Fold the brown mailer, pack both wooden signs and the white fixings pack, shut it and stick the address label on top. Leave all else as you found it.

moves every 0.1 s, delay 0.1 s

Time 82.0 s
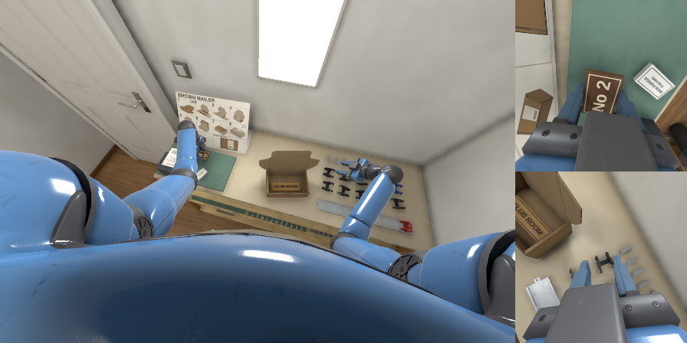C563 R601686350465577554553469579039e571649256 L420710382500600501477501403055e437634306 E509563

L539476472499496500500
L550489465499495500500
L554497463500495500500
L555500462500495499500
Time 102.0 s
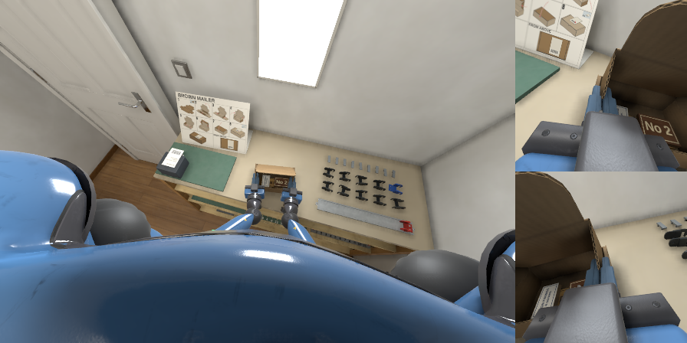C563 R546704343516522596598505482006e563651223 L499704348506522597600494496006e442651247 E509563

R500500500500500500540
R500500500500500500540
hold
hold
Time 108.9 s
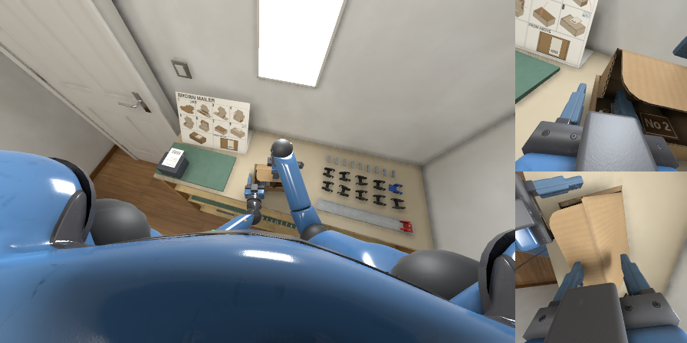C563 R523686345501599514511485598064e548648263 L499704348506522597600494496050e442651247 E509563

R502505500 L490494472
R501504499500499500500 L482494474498499503500
R500504498 L470495484494496508500
R500503498 L459496497489492514500
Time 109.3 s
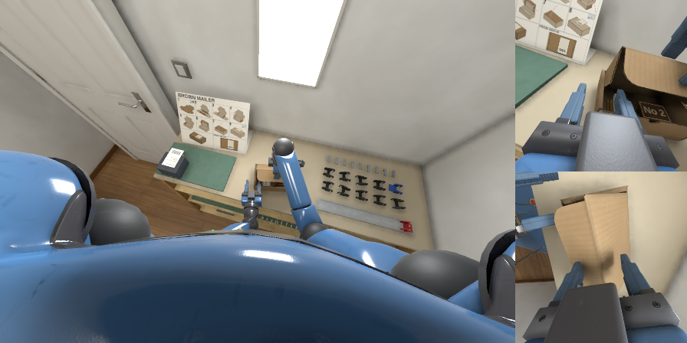C563 R524688345500599512505488599064e548648264 L494702337505523597600496496050e433650243 E509563

R500503498 L454497506483490517500
L456498513478491517500
R500502500 L463499519476494515500
R500502500 L473500524476499512500
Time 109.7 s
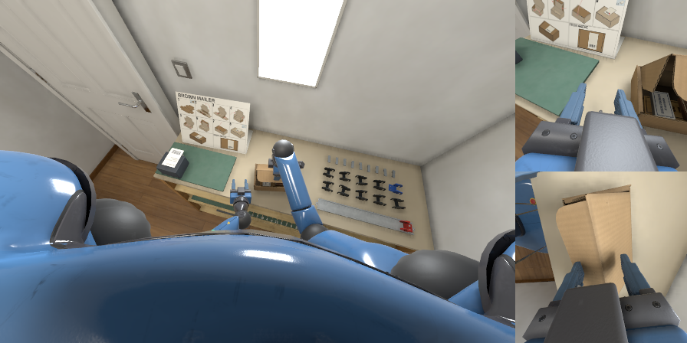C563 R524689345501599512505488599064e548648264 L476701338485545588598519507050e430648235 E509563

R500502499 L490502530477508509500
R500502499 L505503535479515507500
R500502499 L515503538482522505500
R500503500 L521503539484528503500
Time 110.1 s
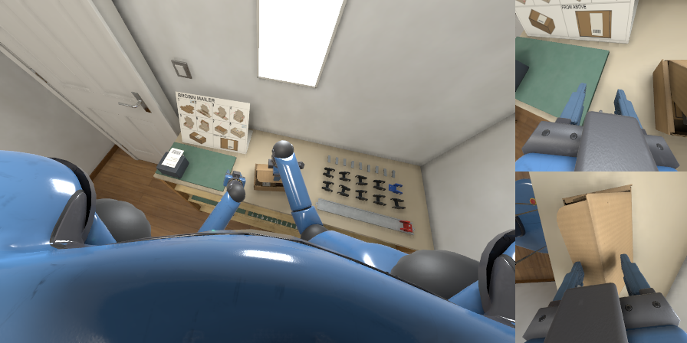C563 R524689344501599512505488599064e548648263 L470701351484569570593534488050e443651240 E509563

R500503499 L525503540487532501500
L530503540491537499500
R500502499 L535504536495540497500
L543505530498541496500
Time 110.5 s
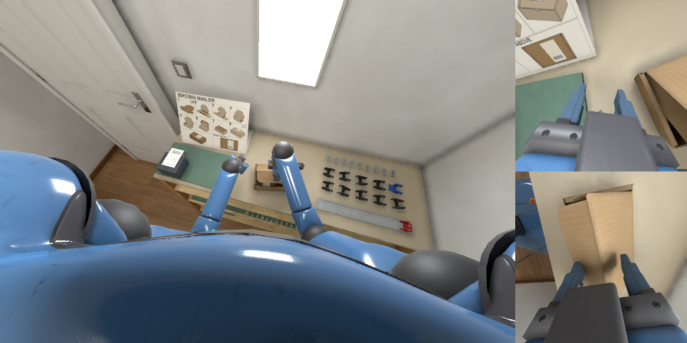C563 R524690344500599512505488599064e548648262 L480703369512582556575529441050e451652259 E509563

L548507524499540495500
L550508519499537493500
L549508513499532492500
L545508504498525494500
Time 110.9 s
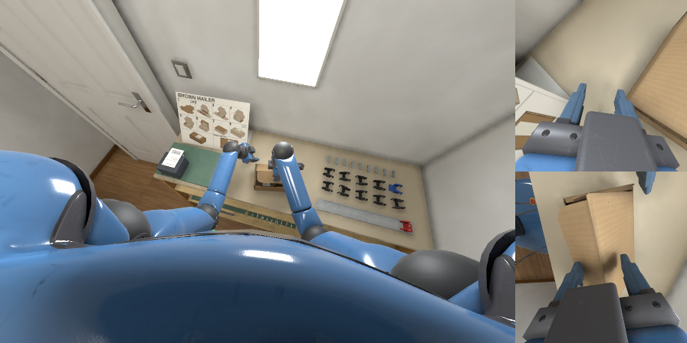C563 R524690344501599512505488599064e548648262 L500706380546581536532523408050e456647282 E509563

L541508496496518496500
L538508492494514498500
L533508492493511500500
L526507493492508501500
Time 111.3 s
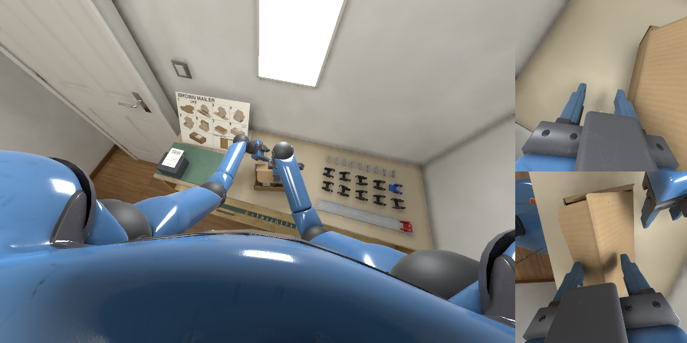C563 R524690344501599512505488599064e548648262 L518710381560578515504516401050e462639299 E509563

L517504494493505501500
L508501497
L502500499499501500500
hold
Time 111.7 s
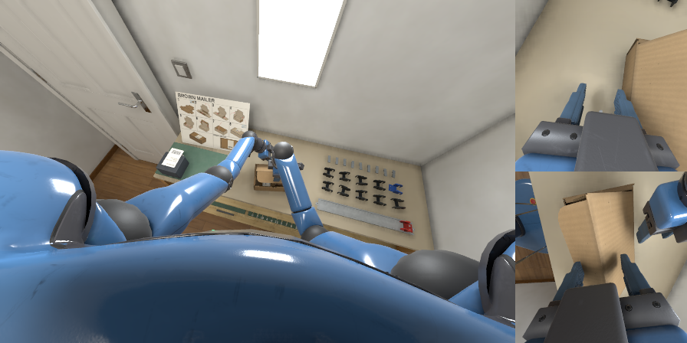C563 R524691343500599512505488599064e548648262 L526712378560580503496507400050e468631308 E509563

hold
hold
R501501500499500500500 L500501497498500501500
R501503501 L500501494495500502500
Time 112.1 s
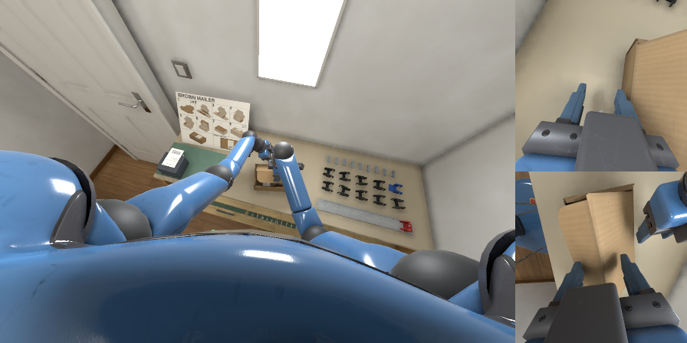C563 R524690344500599512505488599064e548648262 L526712378560580502495507400050e468631309 E509563

R501508504499500500500 L500501493494500503500
R501511507 L500501493495500503500
R501511508 L501500496
R501509508
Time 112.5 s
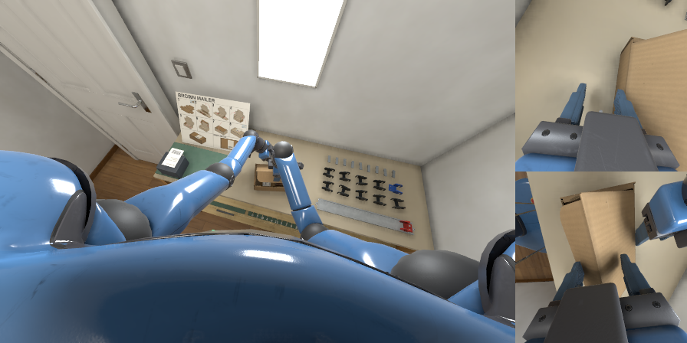C563 R524693345500599510505490599064e548648264 L526713376557582497495499400050e469630310 E509563

R501506506 L500500499
R501506504
R500514499
R500522494
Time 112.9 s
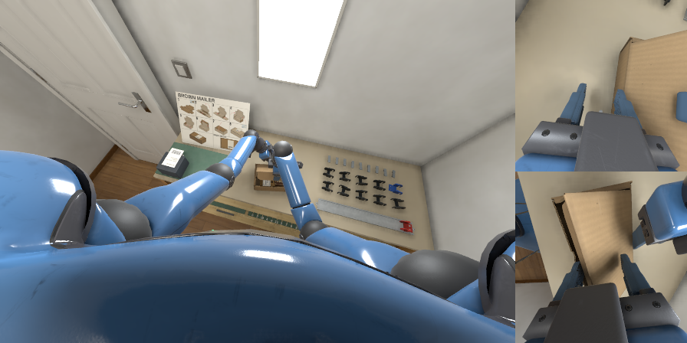C563 R524696347500600510505490599065e548647266 L526712375557582496495499400050e469630309 E509563

R500521494503500500500 L500500499499500500500
R500517495504500500500
R500515497505500499500 L500500500
R500513497506500499500
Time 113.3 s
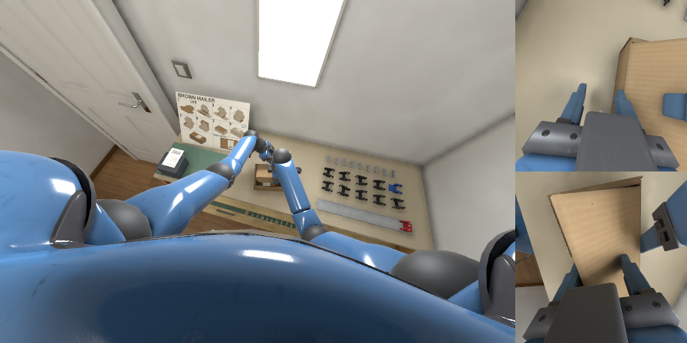C563 R524703346500599514505486599065e549649262 L526713376557582496495499400049e469630310 E509563

R500509496506500500500
R500504494505500500500
R500499488504500500500
R499495483503500500500
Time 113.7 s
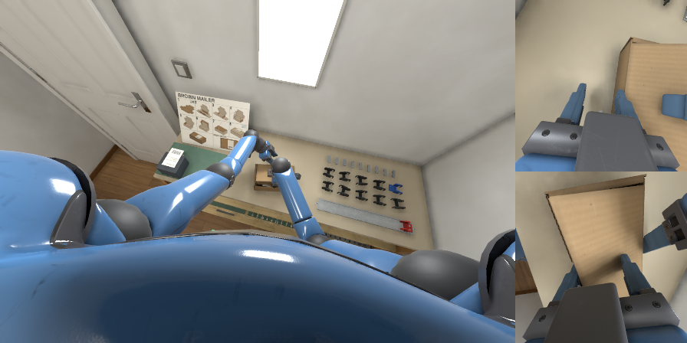C563 R524706344501597525505475597065e550650254 L526713375557582496495498400050e469630310 E509563

R499496487
R500498494
R500500499500500500500
hold
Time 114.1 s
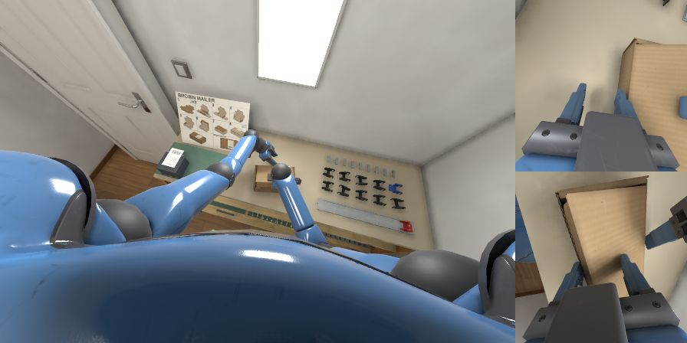C563 R524705340501596527505472596064e552651249 L526712375557582496495498400050e469630310 E509563

R500500500
R500500499 L500498501500500500492
R500501494499500500500 L498488504
R500503489498500500500 L494479506501499500500
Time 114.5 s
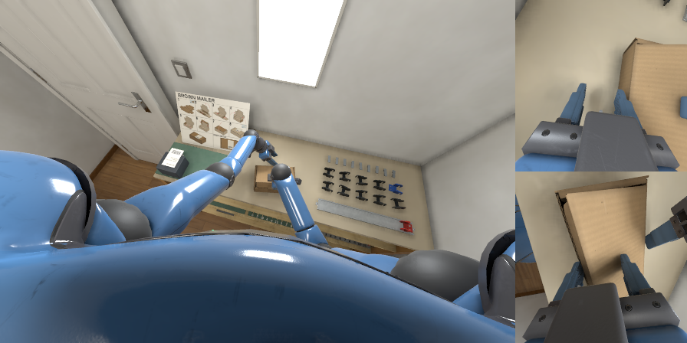C563 R524705339501596528505472596064e552651248 L526712375557582496495498400050e469630310 E509563

R500506490497500500500 L488477500503497500500
R499509494496500500500 L484480491504495500500
R499510496496500500500 L482480487505494500500
R499511497495500500500 L478477483506493500500
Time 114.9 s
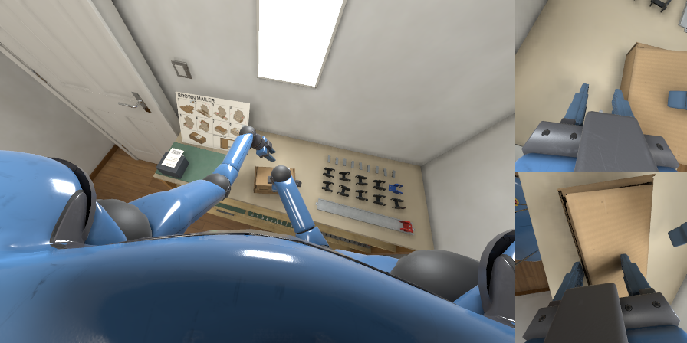C563 R524706336501597525505475597065e552651247 L522703375557582501499502400042e464637300 E509563

R500511497495500500500 L474475480507492500500
R500509498496500500500 L473474478507492500500
R500507499497500500500 L472473478507492500500
L473473478507491500500
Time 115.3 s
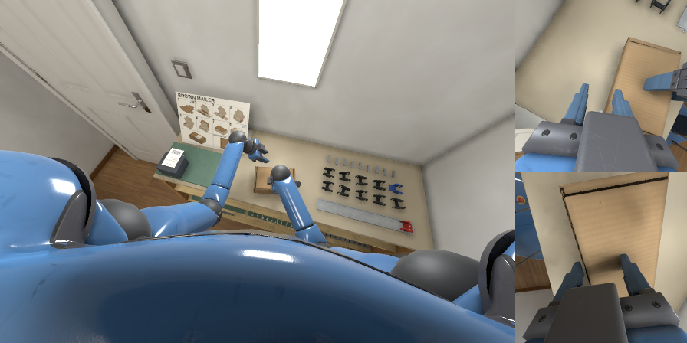C563 R524710335501598519505481598065e552651249 L511692367555582516511512401042e457647281 E509563

R500501499 L474474479507491500500
R500492499 L478479483506493500500
R500481500499500501500 L485485488504496499500
R504474505501499503500 L492493494502498499500
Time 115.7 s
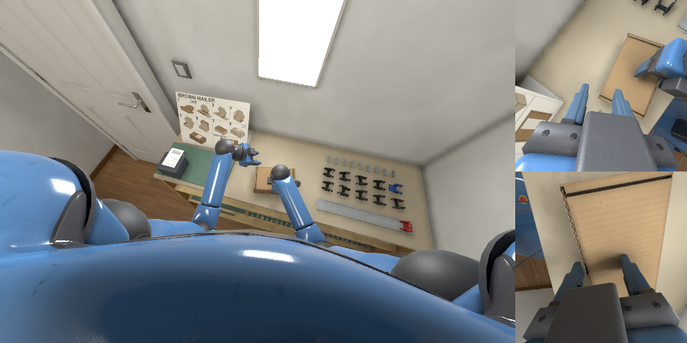C563 R524710335501598518505482598064e552651250 L500681359552579531523523405042e452651264 E509563

R509473511503498505500 L498499498501499500500
R517483518506497508500 L501500500
R524493525508497512500
R526499526509497513500
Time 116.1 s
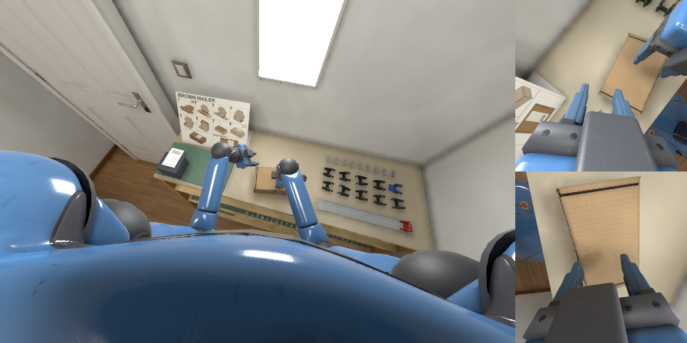C563 R528700340493597523504478597064e553651250 L498679357552578534525525406042e451652261 E509563

R525499525510496513500
R519499519508497510500
R513498514505498507500
R506499507503499503500
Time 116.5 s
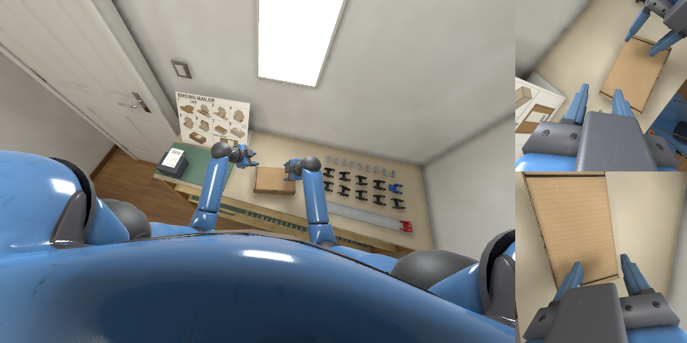C563 R538699350474590534504466594064e556651250 L498679357552578534525524406042e451652261 E509563

hold
hold
hold
hold
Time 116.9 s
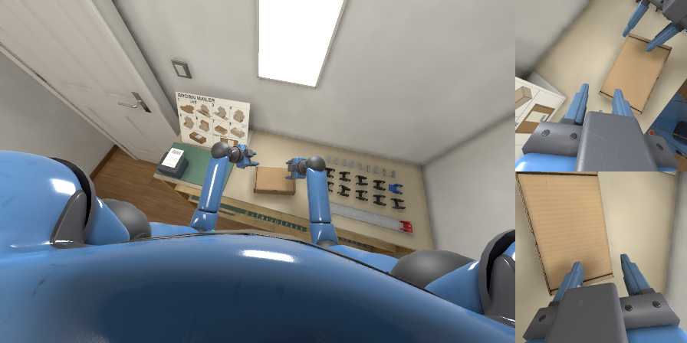C563 R540699352471589536504464593064e557651251 L498679357552578534525524406042e451652261 E509563

hold
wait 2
Re500507501 Le501507503
Re500512502 Le501512504
Re500514502 L500499500e501514505
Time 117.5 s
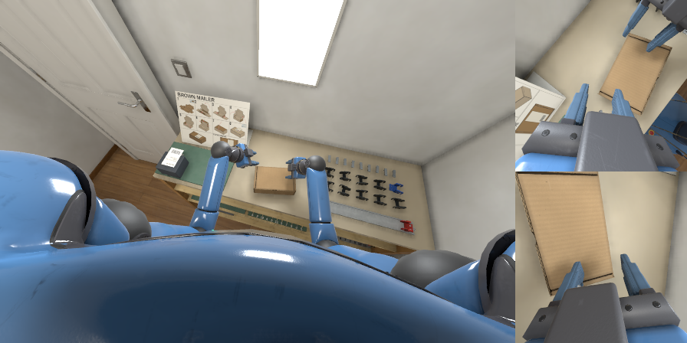C563 R540697352471589536504464593064e556650251 L498678357552578534525524406042e451651261 E509563

Re500515503 Le501515506
Re500517503 Le501517507
R500499500e500519504 Le502519507
Re500519505 Le502519508
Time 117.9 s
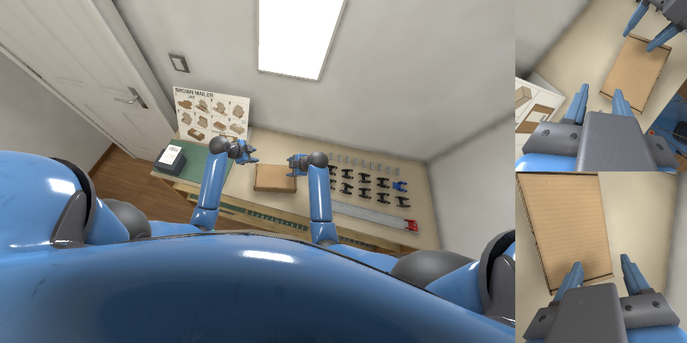C563 R540690352471589536504464593064e556650252 L498670357552578534525524406042e452650263 E509563

Re500519505 Le502519509
Re500519506 Le502518510
R500500500e500518506 Le502518509
Re500516506 Le502515509
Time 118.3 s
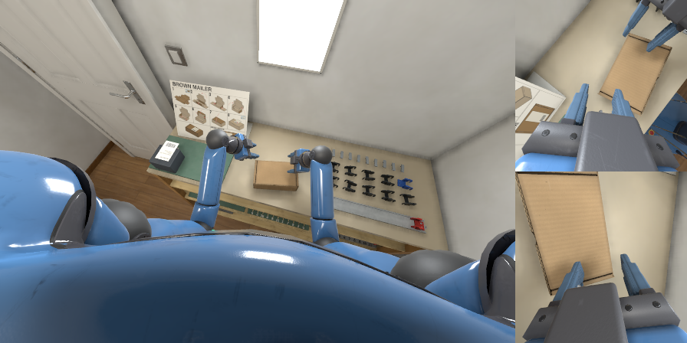C563 R540681352471589536504464593064e556649254 L498661357552578534525524406042e452650267 E509563

R500500500e500513505 L500500500e502513508
Re500511504 Le501510506
hold
Re500505502 L500500500e501504503
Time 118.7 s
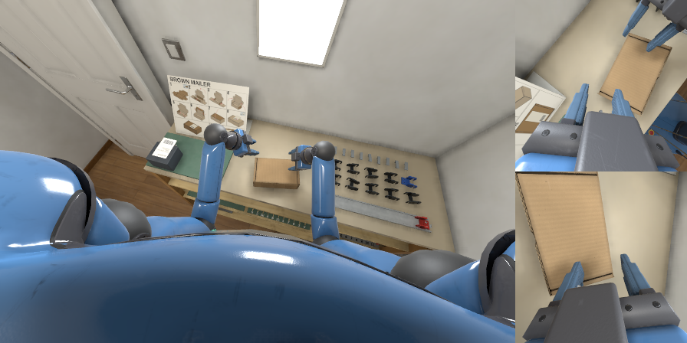C563 R540675352471589536504464593064e556650256 L498655357552578534525524406042e453650270 E509563

hold
hold
hold
hold
R500501500499500501500 L489502506501492503500
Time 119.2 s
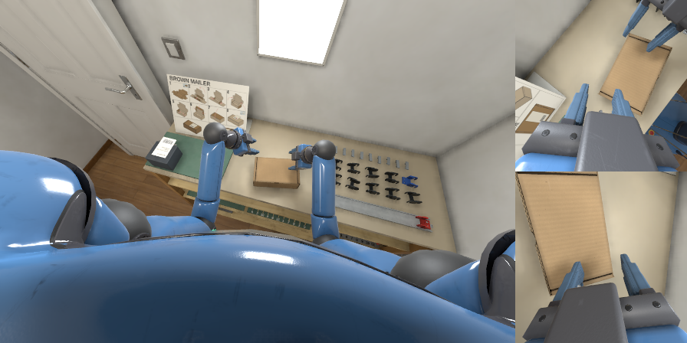C563 R540674352471589536504464593064e556650256 L498654357552578534525524406042e453650270 E509563

R500501499 L476503513502483507500
L462504520503472510500
L449506526504463512500
L439506530507457514500
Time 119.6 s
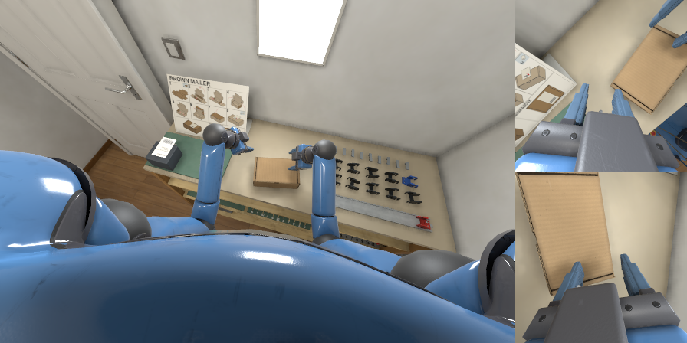C563 R540674352471589535505465593064e557650256 L488656362535581547545530416042e453651269 E509563

L433505531508454515500
L430504529510453516500
L428503527511453517500
L428501524512453518500
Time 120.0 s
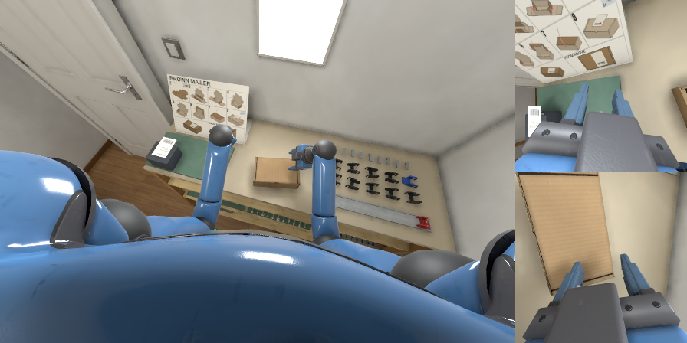C563 R540674352471589535505465593064e557650256 L460658375480576562578550463042e454650271 E509563

L430500522514454518500
L434499519514458518500
L438499517514461517500
L444499514513466516500
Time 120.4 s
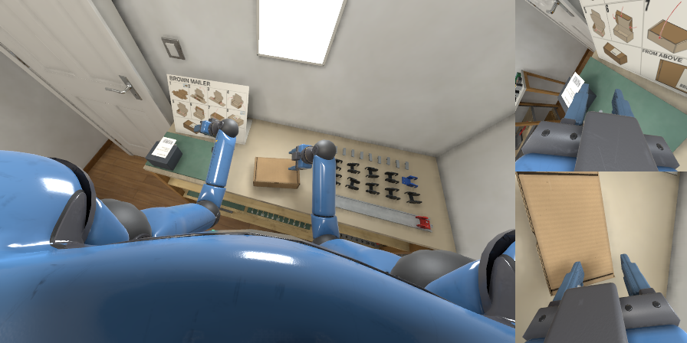C563 R540674352471589535505465593064e556650256 L430658385426553541566571526042e456646285 E509563

L452499511512472514500
L456499509511476512500
L462510505509482510500
L469527498505489506500
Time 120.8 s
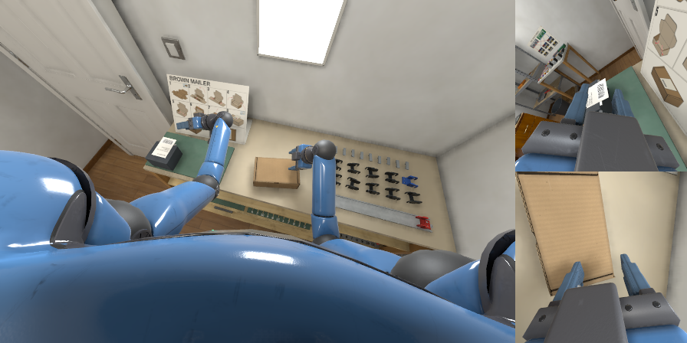C563 R540674352471589535505465593064e557650256 L408658390405530511530573562042e455636304 E509563

R500500500 L478533493502495503500
L487527493
L494517495
hold
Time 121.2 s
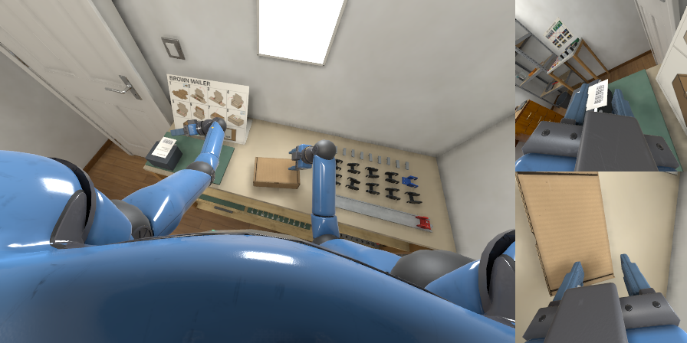C563 R540675352471589535505465593064e557650256 L398670388403523502518571568042e452631312 E509563

hold
L500500500500500499500
L500500500
L499501499
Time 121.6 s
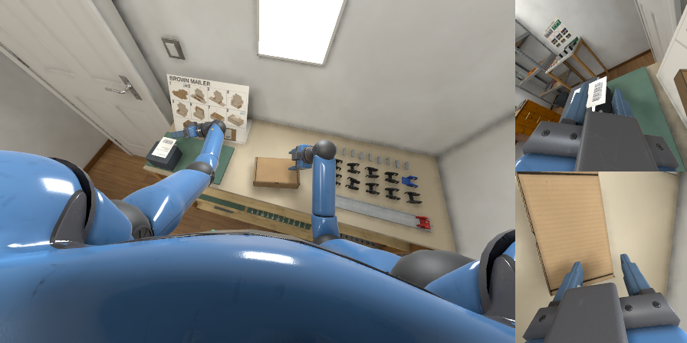C563 R540675352471589535505465593064e556650256 L397672388403524502519571568042e451631312 E509563

L494505496
L489509494
L486511493
L487510493500500499500
